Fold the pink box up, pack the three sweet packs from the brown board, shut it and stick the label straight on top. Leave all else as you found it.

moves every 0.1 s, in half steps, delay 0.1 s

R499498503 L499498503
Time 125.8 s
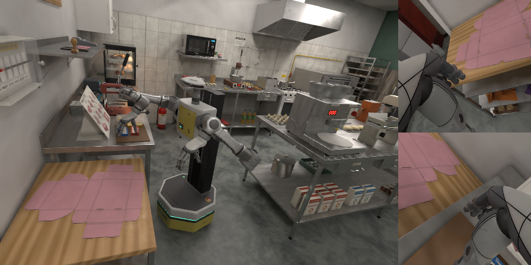C524 R399658571500600500422500438104t509490633i525612635m507613635r489613631e370614659 L504645480500600500578500562104t509510633i525388635m506387635r489387631e593648511

R499494503 L499492503
R499482503e499486498 L502480503e499484498
R502468503e499470498 L502466503e500468500
R502454503e501458497 L502454503e500454500
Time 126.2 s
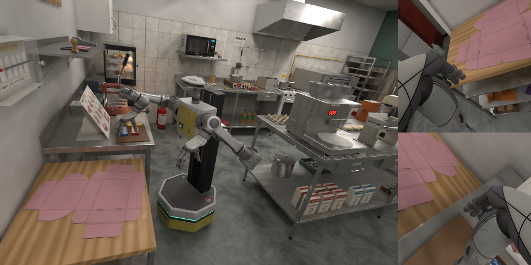C524 R399655571500600500422500438104t509490633i525612635m507613635r489613631e370613659 L504643480500600500578500562104t509510633i525388635m506387635r489387631e593646511

R502446503e502454499 L500444504e498448497
R499452503e502458499 L499450503e498454497
R499462503e499466498 L499462503e499462498
R499460503e499464498 L499462503e500462500
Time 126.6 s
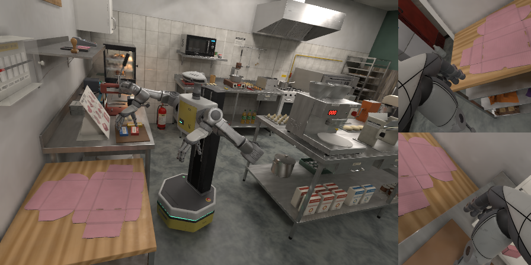C524 R399645571500600500422500438104t509490633i525612635m507613635r489613631e370602659 L504632480500600500578500562104t509510633i525388635m506387635r489387631e593634510

R501456502e499458498 L499456503e499456498
R502456503e499460498 L502454503e499456498
R500456504e500460500 L502456503e499458498
R499462503e500464500 L500460504e500462500
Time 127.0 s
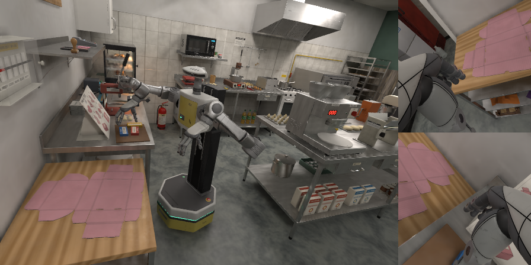C524 R400637571500600500422500438104t509490633i525612635m507613635r489613631e370595659 L504624480500600500578500562104t509510633i525388635m506387635r489387631e593628510

R499470503e499468498 L499468503e500466500
R501480502e499478498 L499480503e501478502
hold
hold
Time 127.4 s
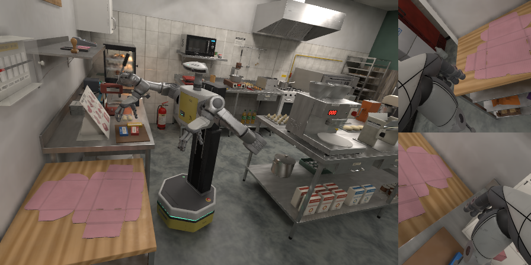C524 R399631571500600500422500438104t509490633i525612635m507613635r489613631e370587659 L504619480500600500578500562104t509510633i525388635m506387635r489387631e593621511

hold
hold
R500498504
L502496503 B500501500
B500505498
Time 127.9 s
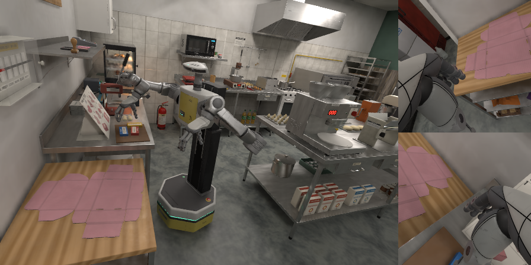C524 R399631571500600500422500438104t509490633i525612635m507613635r489613631e370587659 L504619480500600500578500562104t509510633i525388635m506387635r489387631e593621511

B499512496
B499518495
B498524493
B498530491
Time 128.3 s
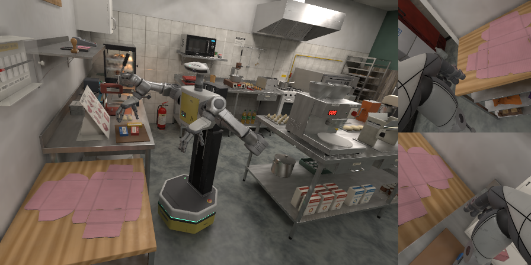C524 R402631569500600500421500439104t509490633i525612635m507613635r489613631e373588657 L506618476500600500579500562104t509510633i525388635m506387635r489387631e595621507

B498535489
B498540488
B497545486
B497550485
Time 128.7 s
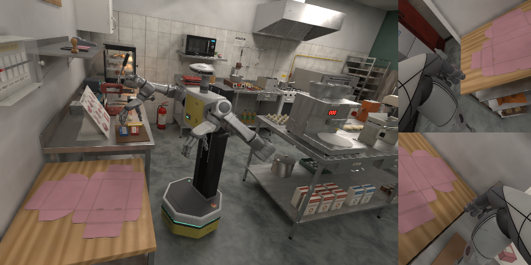C524 R410631561500600500419500441104t509490633i525612635m507613635r489613631e384587651 L510618465500600500581500559104t509510633i525388635m506387635r489387631e600621493

B497555483
B497559482
B497561481
B497564481
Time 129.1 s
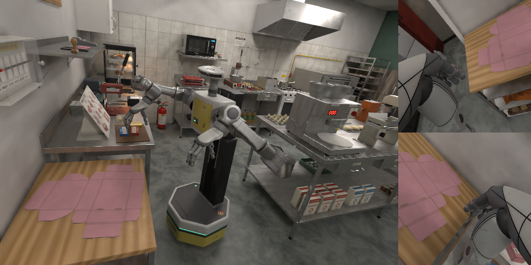C524 R422631548500600500416500445104t509490633i525612635m507613635r489613631e399587640 L517619447500600500584500555104t509510633i525388635m506387635r489387631e608621472

B497567480
B497568479
B496569479
B496570479
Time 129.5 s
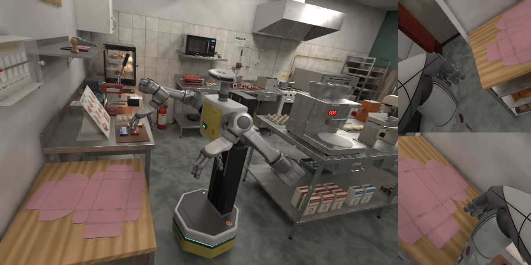C524 R435631532500600500413500451104t509490633i525612635m507613635r489613631e417587626 L523619426500600500587500549104t509510633i525388635m506387635r489387631e615621446

B496571478
B497571478
B497569479
B497567480
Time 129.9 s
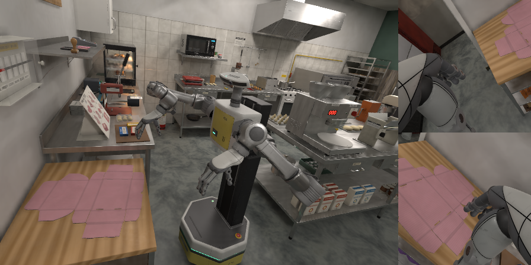C524 R447631515500600500410500456104t509490633i525612635m507613635r489613631e436588609 L529618403500600500590500544104t509510633i525388635m506387635r489387631e622621417

B496566480
B497564480
B497560481
B497556483
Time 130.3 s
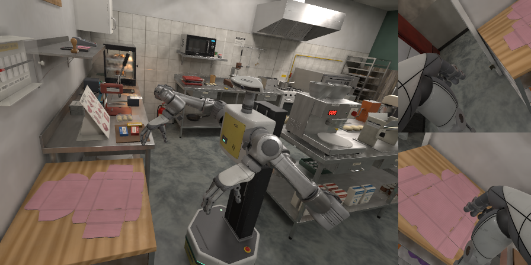C524 R458631498500600500408500462104t509490633i525612635m507613635r489613631e452588593 L533618381500600500592500538104t509510633i525388635m506387635r489387631e626621389

B497552485
B497548486
B498544487
B498538488
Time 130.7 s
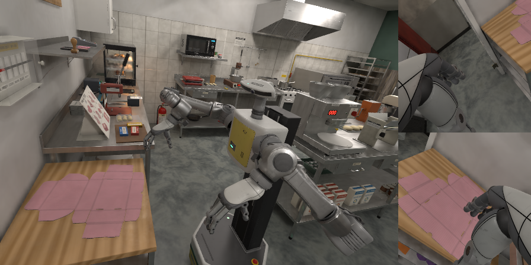C524 R466631483500600500406500467104t509490633i525612635m507613635r489613631e467588576 L535618363500600500594500533104t509510633i525388635m506387635r489387631e629621363

B498533490
B498527492
B499521493
B499515495
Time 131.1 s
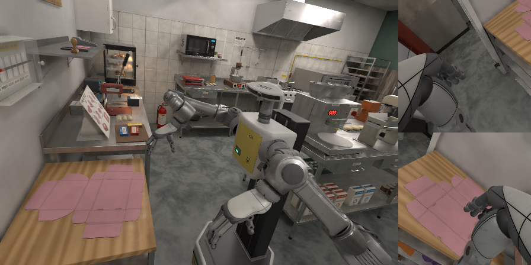C524 R469631476500600500405500469104t509490633i525612635m507613635r489613631e472588570 L536619354500600500595500531104t509510633i525388635m506387635r489387631e630621353

B499509497
hold
hold
hold
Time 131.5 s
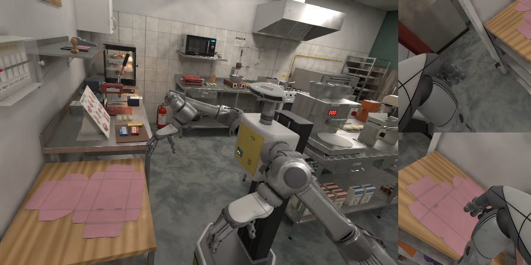C524 R470631474500600500405500470104t509490633i525612635m507613635r489613631e475588567 L536618352500600500595500531104t509510633i525388635m506387635r489387631e630621349

hold
hold
Li500499500
Lt499505498i500493497m500496498r500499500
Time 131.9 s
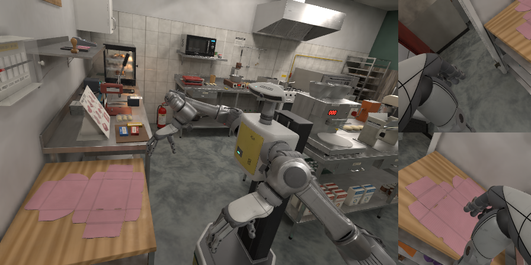C524 R470631474500600500405500470104t509490633i525612635m507613635r489613631e474587567 L536619352500600500595500531104t509510633i525387635m506387635r489387631e630621349

Lt498515493i500482490m500489494r500492496
Lt497523488i500475483m500482488r500482488
Lt498523485i500476480m500476481r500475481
Li500486485m500484486
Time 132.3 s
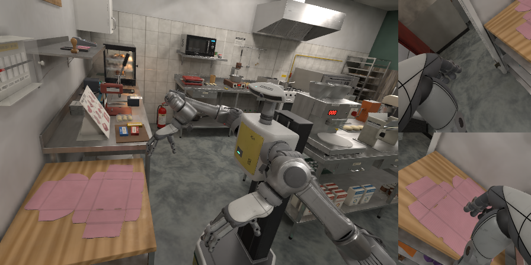C524 R470631474500600500405500470104t509490633i525612635m507613635r489613631e474587567 L535618352500600500595500531104t506529624i525368624m507373626r489374623e630621349

Li500493491r500492492
Lt500502497m500495496r500495494
hold
Ri500501500
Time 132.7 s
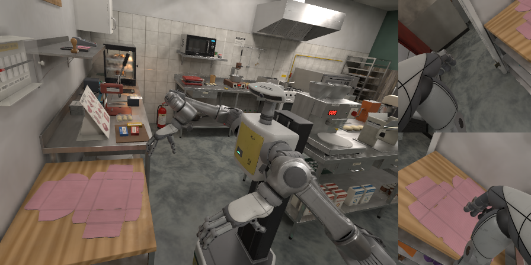C524 R470631474500600500405500470104t509490633i525612635m507613635r489613631e474587567 L535618352500600500595500531104t506539615i525358612m507359614r488359610e630621349

Rt499495498i500508497m500503498r500501499
Rt498485493i500516492m500513493r500508496 Lm500500499
Rt497477487i500525482m500519487r500517489
Rt498477484i500522481m500524481r500525482
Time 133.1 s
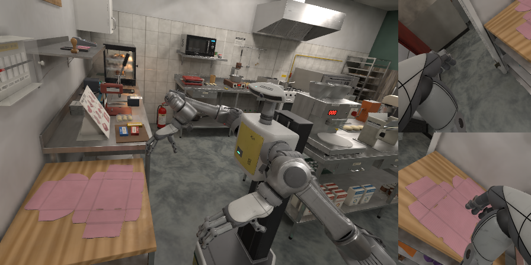C524 R470631474500600500405500470104t508480629i525623631m507621631r489618629e474587567 L535618352500600500595500531104t506539615i525358612m507357612r488357608e630621349

Rt499486488m500515486r500517486
Ri500507492m500510491r500513488
Rm500504496
Rt500499499
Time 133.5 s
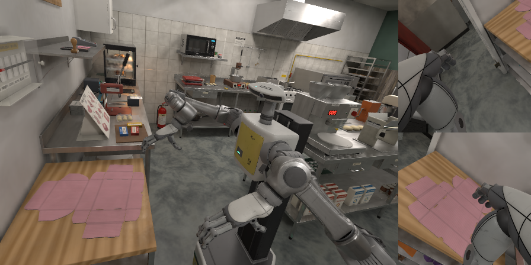C524 R470631474500600500405500470104t506462615i525642613m507641614r488641611e474587567 L535618352500600500595500531104t506539615i525358612m507357612r488357608e630621349

Rm500501499
R504500500496500498500
R509506492493502493500
R517512482487502487500e498512497
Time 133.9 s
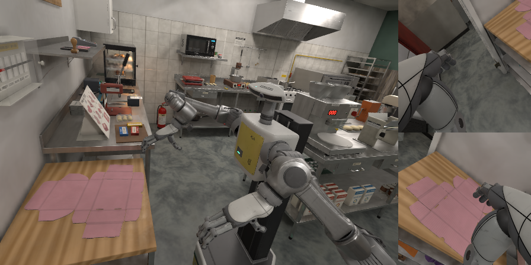C524 R471632474501600499405501470104t506462615i525643612m507642612r488643608e474588567 L536618352500600500595500531104t506539615i525358612m507357612r488357608e630621349

R525516472480504479500e498512501
R532518464473506472500e498520504
R540518454466510465500e496534500
R546514445461514456500e496538500
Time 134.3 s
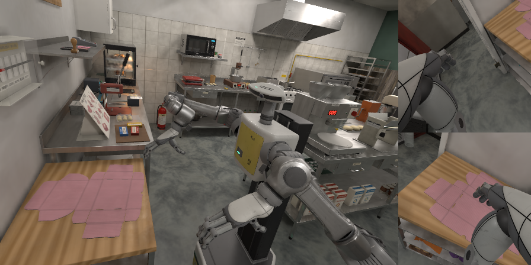C524 R477635466518597483405513472104t506462615i525643612m507642612r489643608e474591567 L536618352500600500595500531104t506539615i525358612m507357612r488357608e630621349

R552508439454518446500e497542507
R552498436451522437500e499548506
R547484432448528429500e500550507
R539470431444536419500e501558509
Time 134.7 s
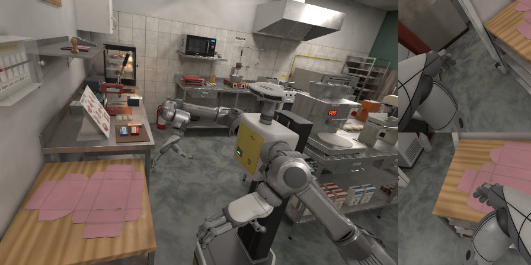C524 R489636451548572450413543477104t506461615i525643612m507642612r489643608e473599567 L535619352500600500595500531104t506539615i525358612m507357612r488357608e630621349

R525456435445542409500e503566508
R503444441444546400500e505568511
R475438449445550393500e507570507
R444438460446554388500e510574508
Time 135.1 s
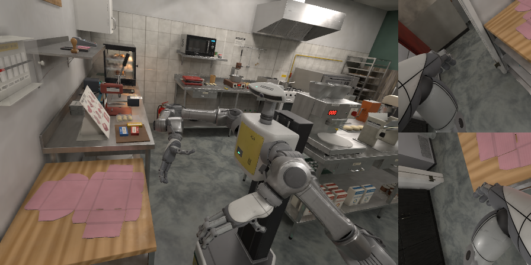C524 R493623435554507416449582474104t506461615i525643612m507643612r489643608e474610568 L536619352500600500595500531104t506539615i525358612m507357612r488357608e630621349

R416450475445556383500e513576509
R390468494444558381500e516576507
R366492513444560381500
R347518535444562381500
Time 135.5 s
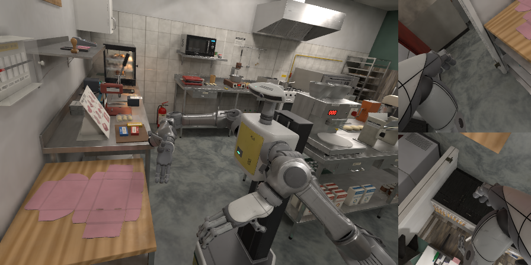C524 R470611430496448414511585448104t506461615i525643612m507643612r489643608e476624570 L535618352500600500595500531104t506539615i525358612m507357612r488357608e630621349

R335542561440566382500e525576506
R323558590435570382500e526568507
R314566621428576382500e525562506
R313568650421580382500e524554504
